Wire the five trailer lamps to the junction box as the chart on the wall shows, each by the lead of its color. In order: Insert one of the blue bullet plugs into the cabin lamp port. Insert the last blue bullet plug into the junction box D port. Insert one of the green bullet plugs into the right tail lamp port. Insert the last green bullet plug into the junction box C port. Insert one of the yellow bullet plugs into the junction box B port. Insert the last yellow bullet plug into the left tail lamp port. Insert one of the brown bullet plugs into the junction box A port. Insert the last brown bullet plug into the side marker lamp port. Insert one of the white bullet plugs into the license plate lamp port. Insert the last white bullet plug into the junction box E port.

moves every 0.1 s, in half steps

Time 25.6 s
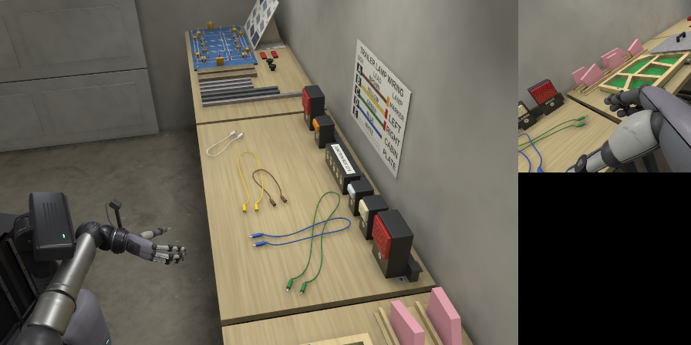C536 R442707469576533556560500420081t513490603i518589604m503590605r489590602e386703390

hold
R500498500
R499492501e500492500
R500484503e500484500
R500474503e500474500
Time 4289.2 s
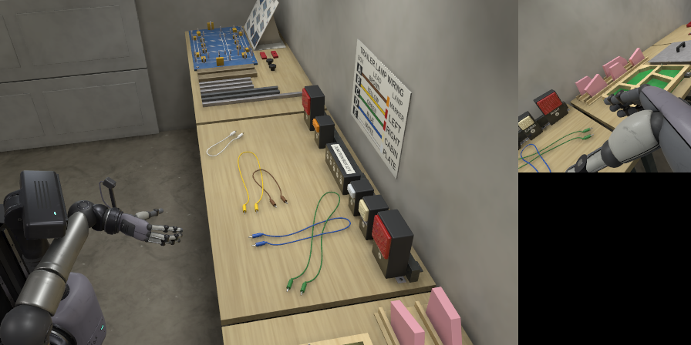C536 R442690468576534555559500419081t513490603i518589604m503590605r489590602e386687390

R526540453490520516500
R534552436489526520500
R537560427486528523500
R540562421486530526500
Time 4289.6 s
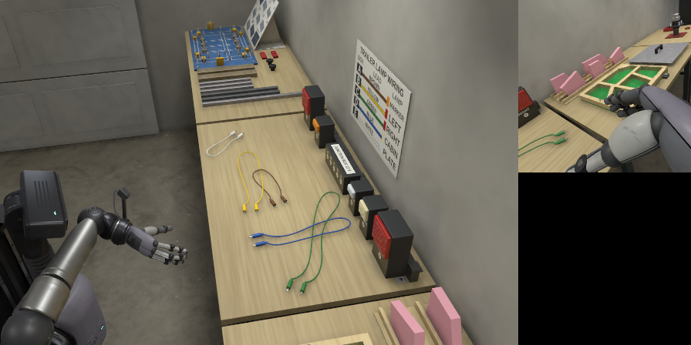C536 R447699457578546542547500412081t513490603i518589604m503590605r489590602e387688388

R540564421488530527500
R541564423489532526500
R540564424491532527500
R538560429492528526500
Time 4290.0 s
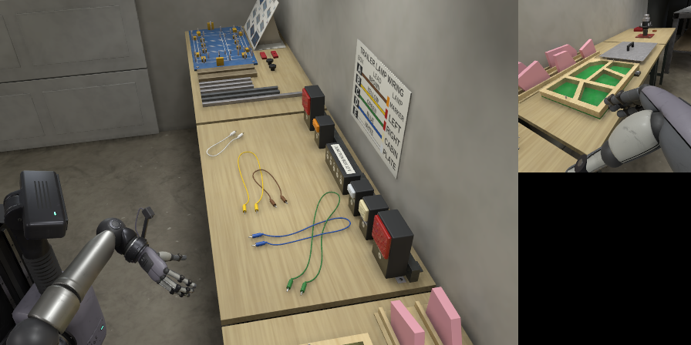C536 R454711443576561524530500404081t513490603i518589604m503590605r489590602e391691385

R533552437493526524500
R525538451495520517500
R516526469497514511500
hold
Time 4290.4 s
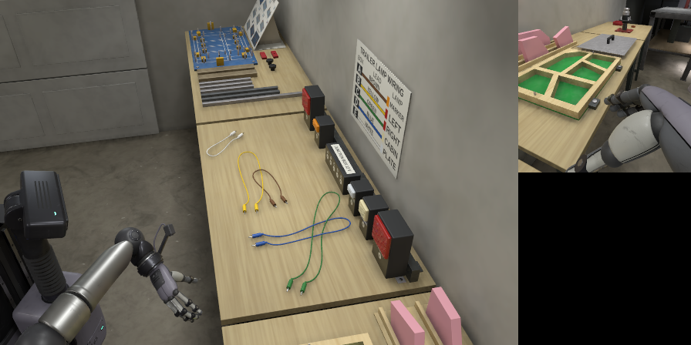C536 R459719433571570513518500402081t513490603i518589604m503590605r489590602e393693383

R503506494
R500500500
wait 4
R500498503
hold
R500498503
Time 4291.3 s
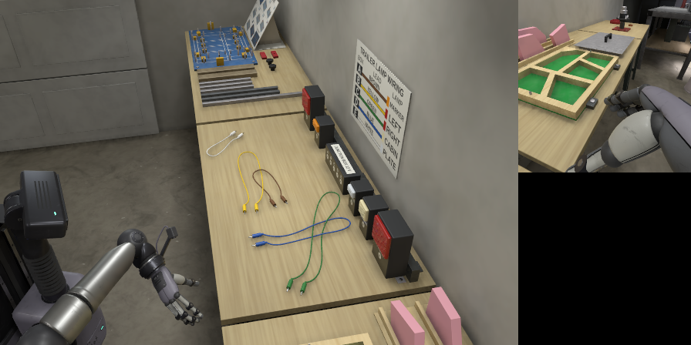C536 R460720432570571511516500401081t513490603i518589604m503590605r489590602e394693383

hold
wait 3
Re504496499
hold
Re507488498
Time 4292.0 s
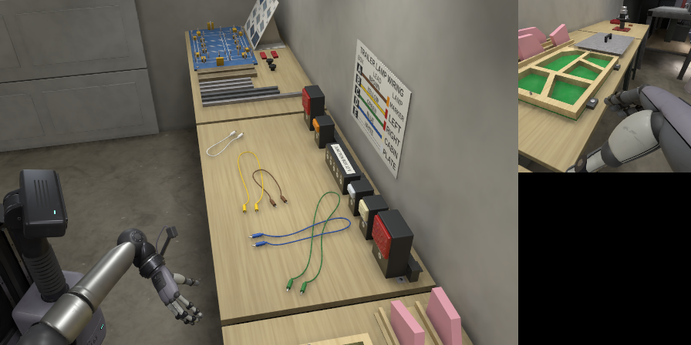C536 R459720432570571511516500401081t513490603i518589604m503590605r489590602e394693383

Re507484498
Re508478497
Re508478497
R499502501e507474498
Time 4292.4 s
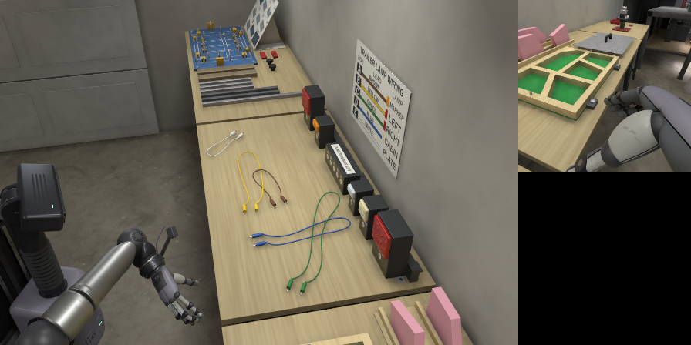C536 R460720432570571511516500401081t513490603i518589604m503590605r489590602e395689383

Re508472500
Re510468498
Re513468498
Re514466500
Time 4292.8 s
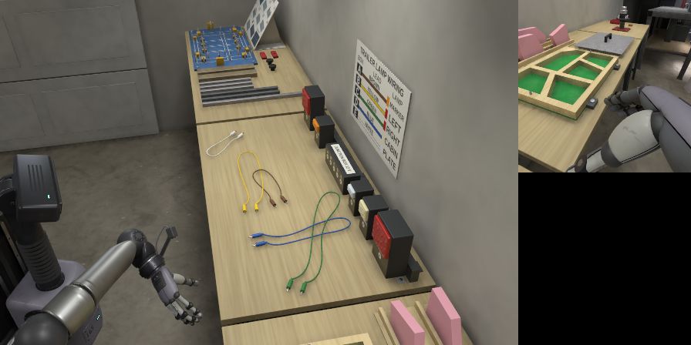C536 R459720432570571511516500401081t513490603i518589604m503590605r489590602e397684382

Re516462501
Re516460501
Re517460503
Re518460504
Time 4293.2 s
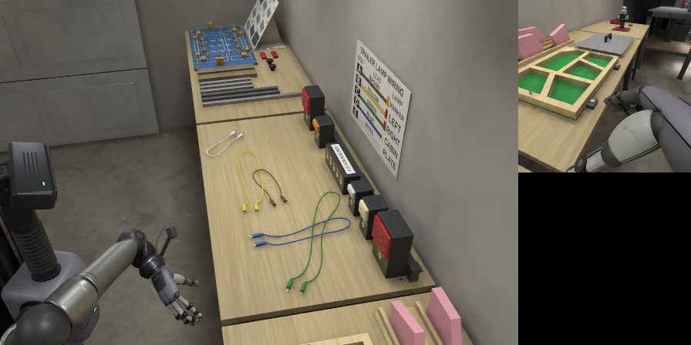C536 R459720432570571511516500401081t513490603i518589604m503590605r489590602e400677382

Re518458504
Re520458505
Re520458508
Re520460508
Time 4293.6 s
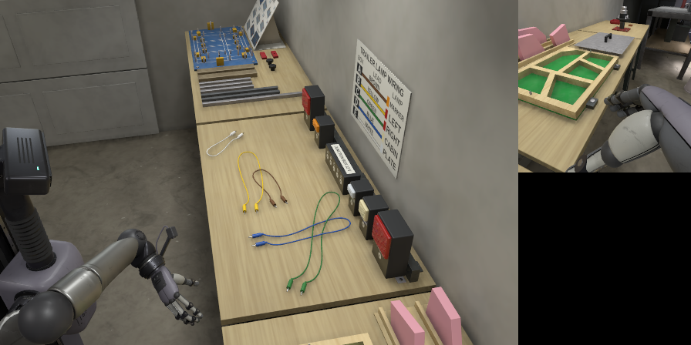C536 R459720432570571511516500401081t513490603i518589604m503590605r489590602e403670383

Re521462510
Re521462510
Re523464511
Re523464511
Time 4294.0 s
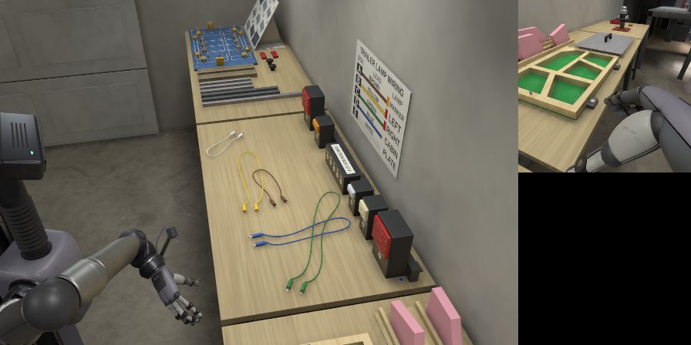C536 R459720432570571511516500401081t513490603i518589604m503590605r489590602e407663385

Re523466511
Re523466511
Re523466514
Re523468514
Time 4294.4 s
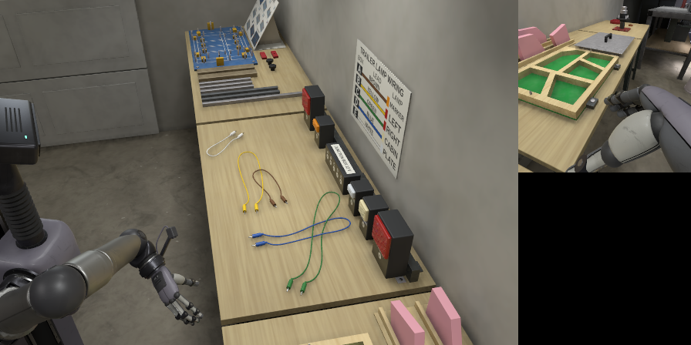C536 R459720432570571511516500401081t513490603i518589604m503590605r489590602e411657387

Re523470514
Re523472514
Re523472514
Re523472514
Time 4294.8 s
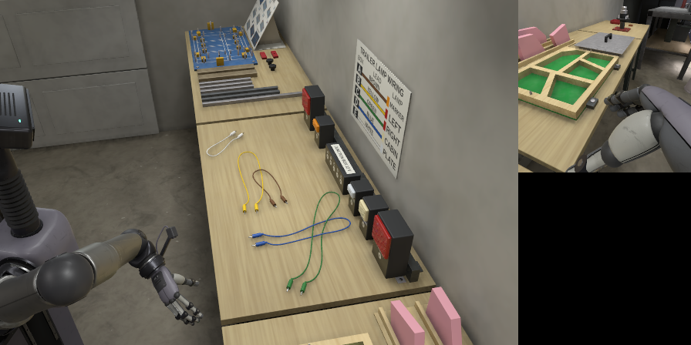C536 R459720432570571511516500401081t513490603i518589604m503590605r489590602e415652389

Re520476514
Re517482511
R499498501e514486508
Re510488507
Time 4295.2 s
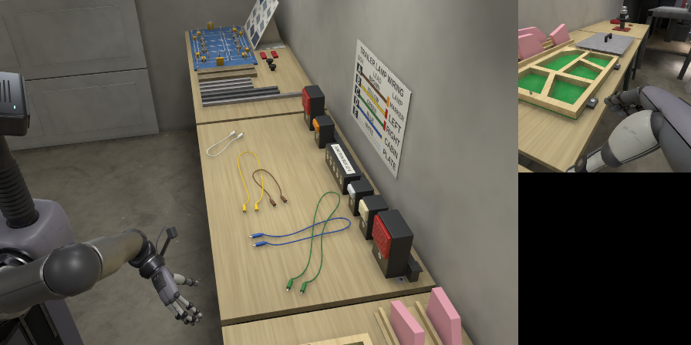C536 R459720432570571511516500401081t513490603i518589604m503590605r489590602e418648391

Re509490505
hold
R501496501e504494504
hold
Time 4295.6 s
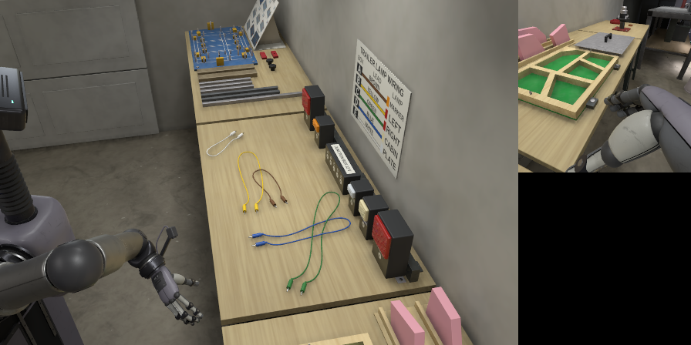C536 R460720432570571511516500401081t513490603i518589604m503590605r489590602e420647392

hold
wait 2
Rm500498500
Ri498500500m500484499r500491501
Ri496500500m500463488r500464495
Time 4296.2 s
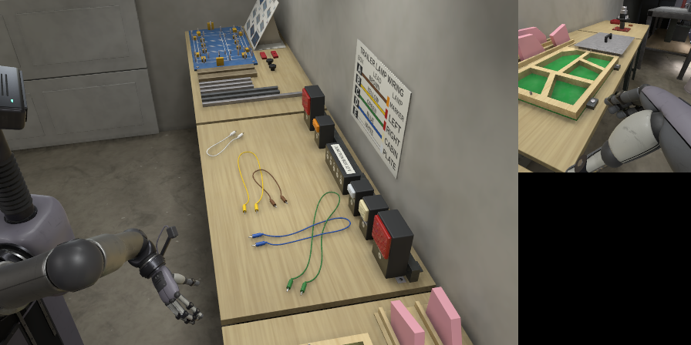C536 R460720432570571511516500401081t513490603i517589604m503579605r489584603e420646392

Ri496500500m501454468r502446473
Ri497500500m502465463r502457456
Rr502481461
Rm501496489r501497479
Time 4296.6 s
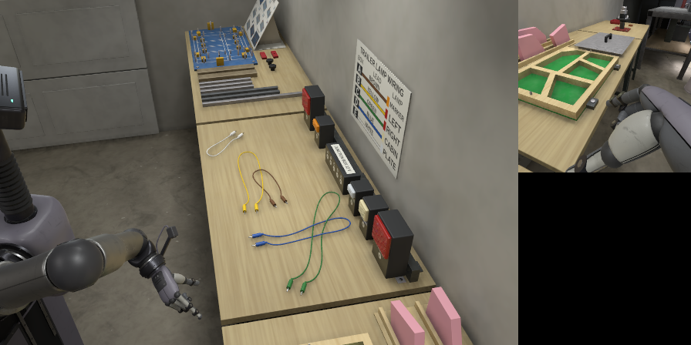C536 R460720432570571511516500401061t513490603i513589604m505537569r491533563e420646392

Rm500499494
R499500501m500500496r500500497
Rm500500497 B501502501
B504507503
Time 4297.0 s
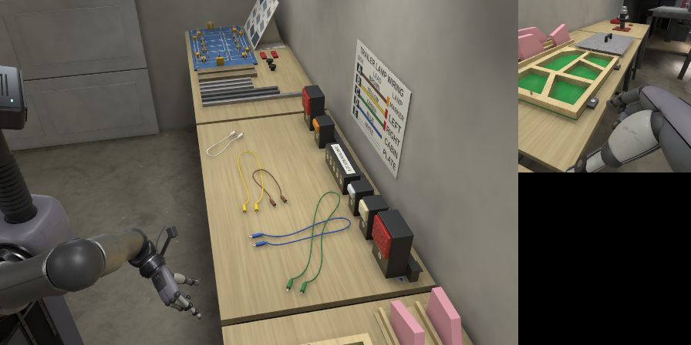C536 R460720432570571511516500401061t513489603i513589604m505537563r492534556e420646393

B508514506
B512521510
B515528513
B518535515
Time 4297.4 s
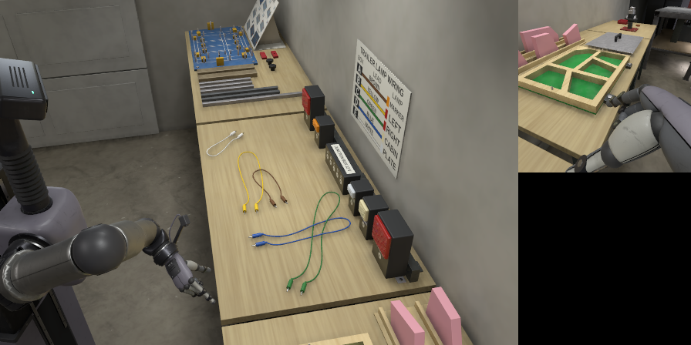C536 R466720442570571513519500402061t513489603i513589604m505537563r492534555e428646402

B521541518
B524546521
B527551523
B529555524
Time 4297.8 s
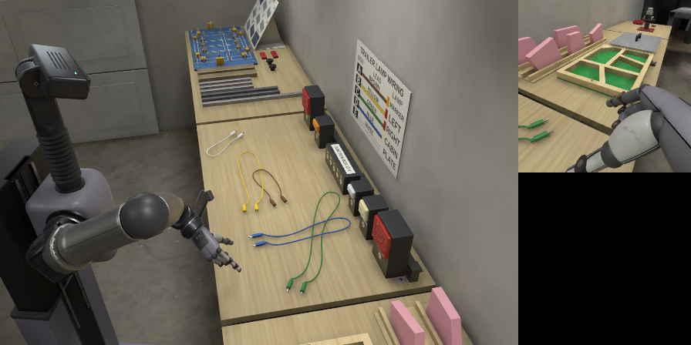C536 R482720470568571518525500403061t513489603i513589604m505537563r492534555e444646424

B530558525
B531560527
B533562528
B533563528
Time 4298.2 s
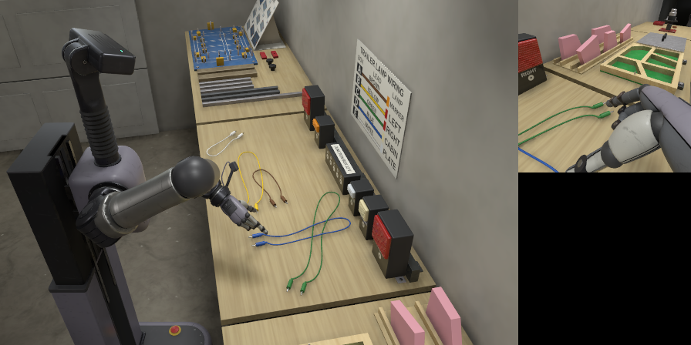C536 R498720504567571524533500406061t513489603i513589604m505537563r492534555e464646454

B533564528
B532563528
B532561527
B531558526
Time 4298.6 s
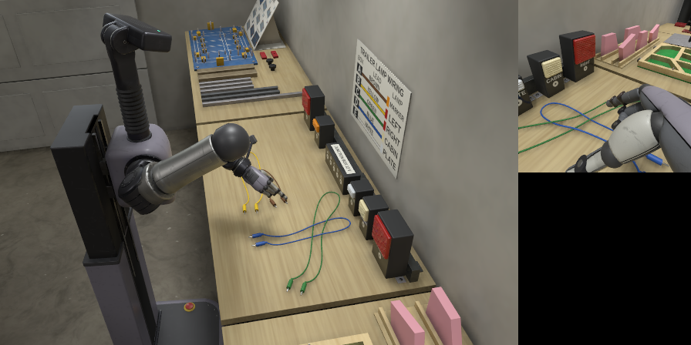C536 R512720541565571529541500409061t513489603i513589604m505537563r492534555e482646488

B529555525
B527551523
B524547521
B522542519
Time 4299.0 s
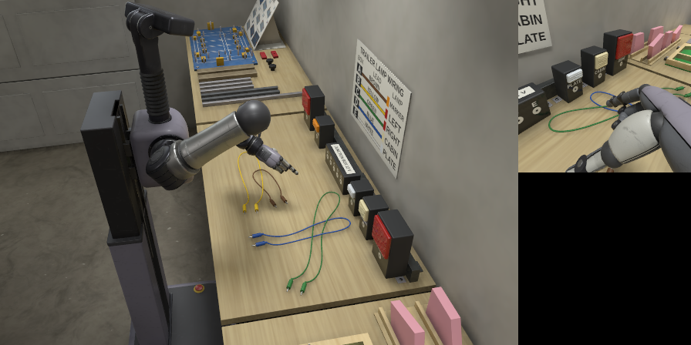C536 R521720571562571533547500412061t513489603i513589604m505537563r492534555e495646517

B519536516
B516529513
B512523510
B508516507
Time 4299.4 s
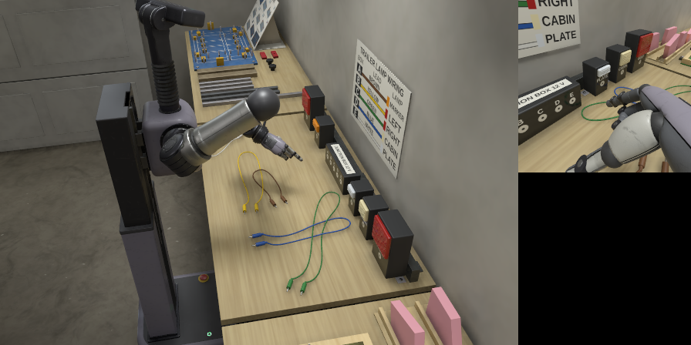C536 R525720588561571535550500413061t513489603i513589604m505537563r492534555e501646535

B505508504
hold
hold
hold
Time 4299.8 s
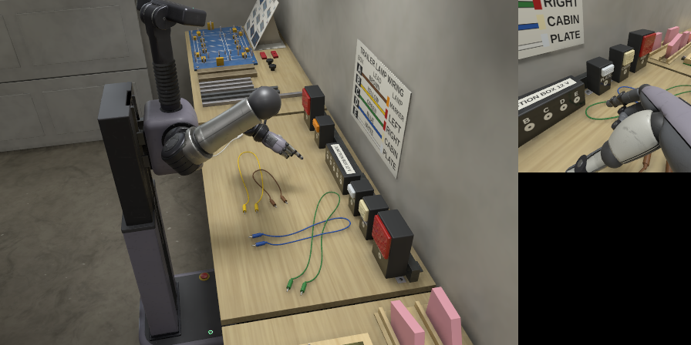C536 R525720589561571536551500414061t513489603i513589604m505537563r492534555e502646538

hold
hold
hold
hold
R498500493500508500500t500503501i500497501
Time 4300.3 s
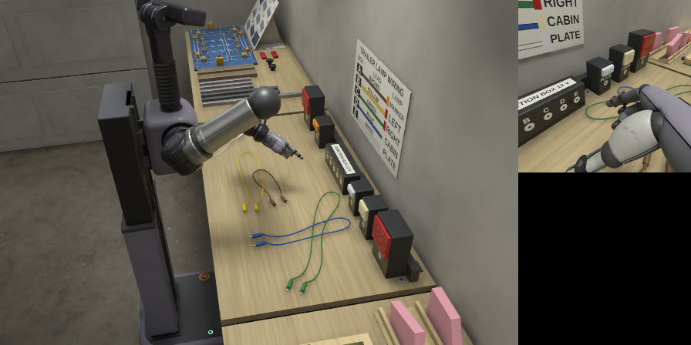C536 R525720589561571536551500414061t513489603i513589604m505537563r492534555e502646538

R498502484499518501500t500509500i500491499
R494504475499534501500t500511496i500489496e500504517
R489508465497550503500t500511492i500486488e491494536
R485512458499566504500t500512487i500489488e483484550
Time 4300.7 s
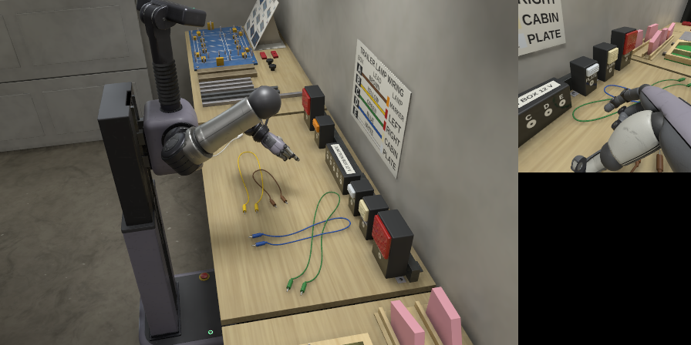C536 R525721584566572524535500406042t513501601i513575600m505537563r492534555e502647540

R482512455499574504500t500512490i500490492e478480554
R482512452499578504500t501512494i501490497e484488543
R482512452499578504500t501510497i501491499e495500528
R484514451501578504500t501505499e495502520
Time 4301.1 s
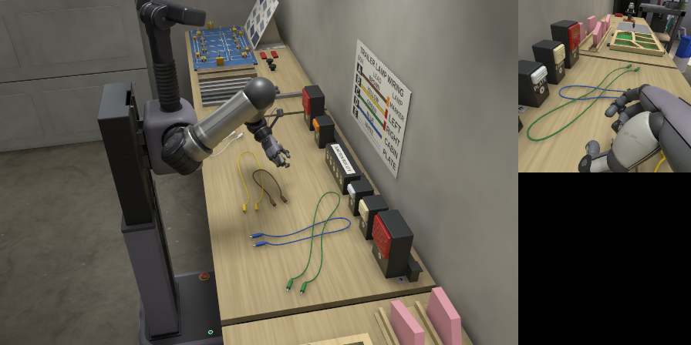C536 R522723576568573497495500400023t513514591i514563592m505537563r492534555e499644548

R484514451501578504500i501495500e503506508
R482514452501578504500
R482514452501578504500t500501500i500498500
R484514451503578506500t500503500
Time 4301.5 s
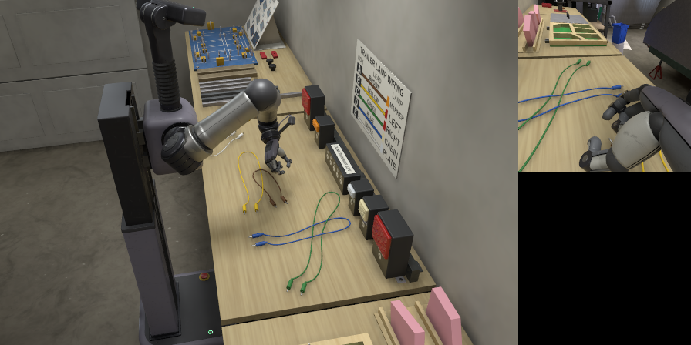C536 R519725567557575467450500414017t514518590i515557592m505537563r492534555e501646548

R485514449504578504500t500504500
R485514449504578504500t500504499i501495498m500500499r500500499
R485514449503578503500t500502500i500500499m500500499r501500500
R485514449503578503500i500501500m500500501r500500501
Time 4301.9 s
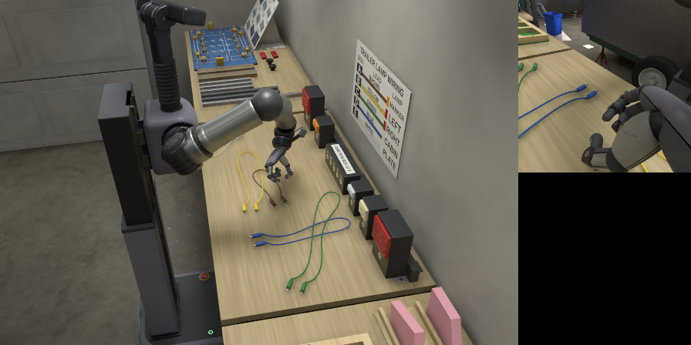C536 R516728557534577446415500447011t514522590i515555591m505537562r492534555e504650540

R485514449504578501500m500500501r500500501
R486512451506578500500
R486512451506578500500e503522411
R486512448506576500500e495522404
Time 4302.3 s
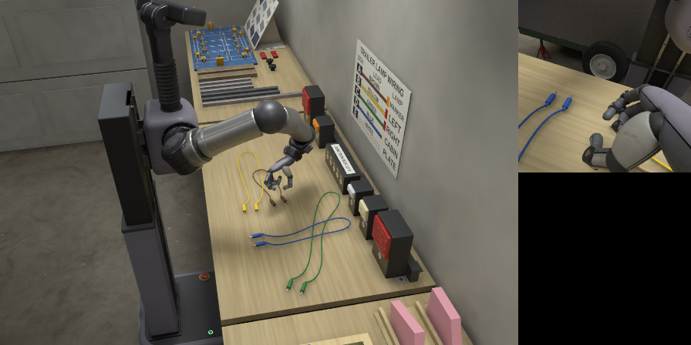C536 R512731546501579439400500498012t514522591i514557591m505537563r492534556e506653526

R485514447504576501500e488520403
R485514447504578499500e478512404
R485514449504578499500e471512403
R485514449503578497500e461510402
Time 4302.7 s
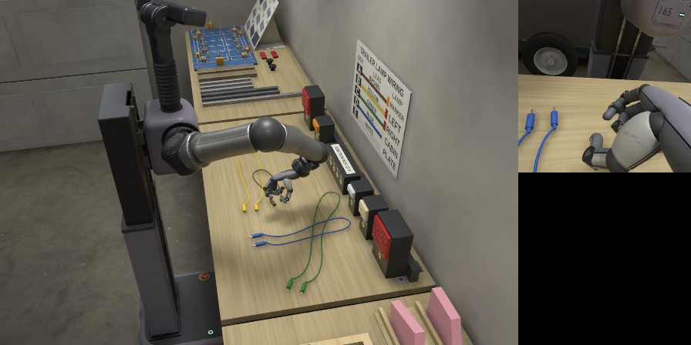C536 R509734537474581448410500545012t514522591i514557591m505537563r492534556e503656509

R486512448503576497500e453514399
R485512447503576497500e442518396
R485514447503576497500e429534387
R485522449503574497500e424546394
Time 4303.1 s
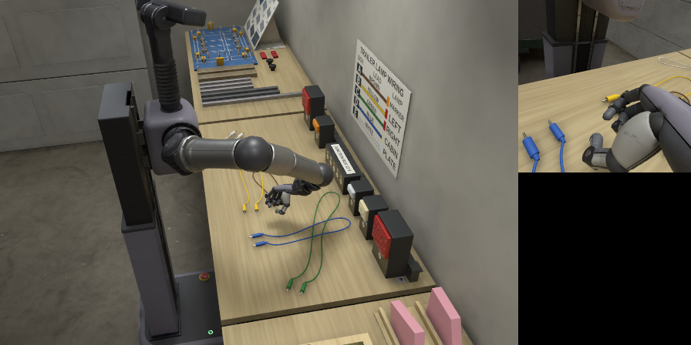C536 R506737528455583467441500581012t514522591i514557591m505537563r492534556e493659491

R488530455501566496500
R491536469500546497500
R493534485500526497500
R496524496
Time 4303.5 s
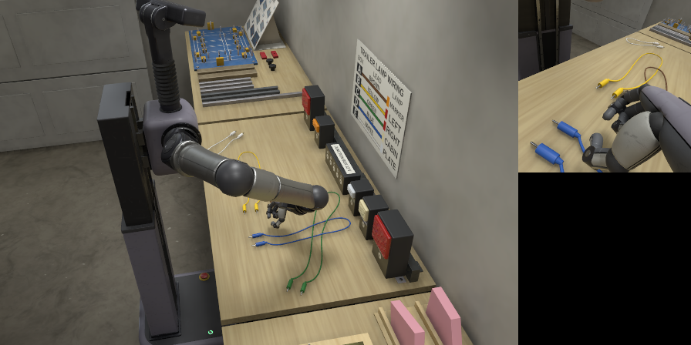C536 R504742522448584483469500595012t514522591i514557591m505537563r492534556e483666479

R499510499500504500500
hold
hold
hold
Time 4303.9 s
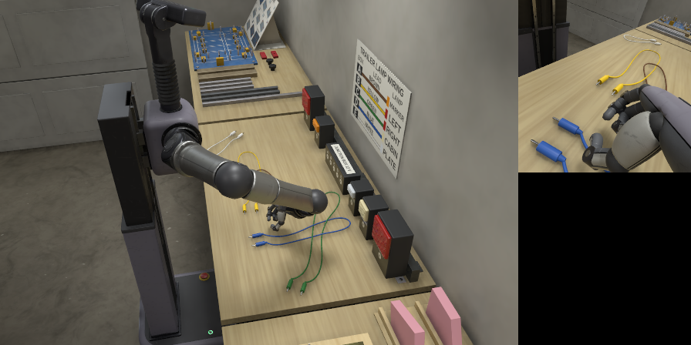C536 R504744522448584484471500596012t514522591i514557591m505537563r492534556e483666478

R490504502
R480512500
R462522496
R450530494
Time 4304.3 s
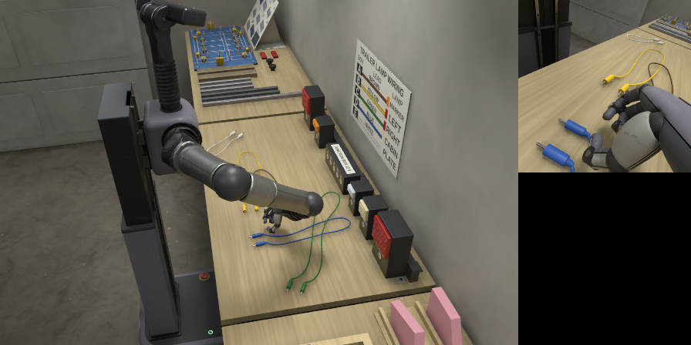C536 R500747521448584484471500596012t514522591i514557591m505537563r492534556e482667477

R453534494
R463534495
R477530498
R487522499
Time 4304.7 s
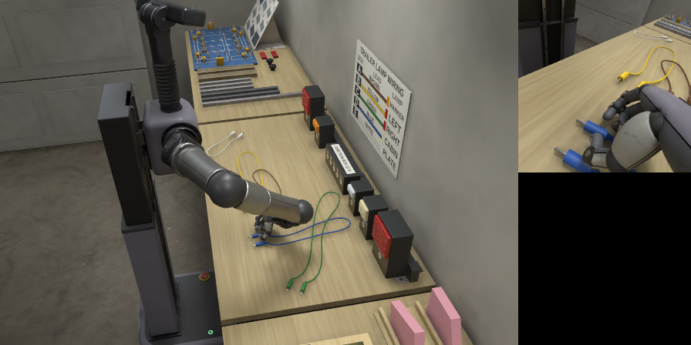C536 R494752520448584484471500596012t514522591i514557591m505537563r492534556e479670474

R494512500
hold
hold
hold
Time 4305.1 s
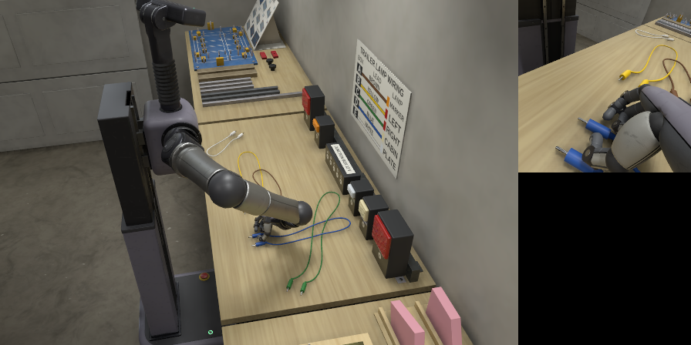C536 R493753520448584484471500596012t514522590i514557591m505537563r492534556e479671474

R499504499501500499500t500499500
R499508499
R499512499
R500514497500500500500
